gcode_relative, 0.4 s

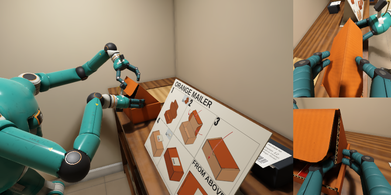R 640 -24 960, 88 35 -33, 40 -91 9, 0, tips 0 -9 145, 12 8 146, -12 6 144. L 627 121 1034, 34 -64 -69, -94 -26 -22, 63, tips 0 42 146, 12 -38 146, -12 -38 147. Base. Camera 485 -886 1333, 19 91 -37, 97 -24 -8

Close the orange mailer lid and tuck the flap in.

T2 G91 G1 X4.7 Y0.6 Z-6.5 A-0.5 B4.2 C-0.2 S61.7
T2 M100 (thumb) 0.0 -1.7 -0.3
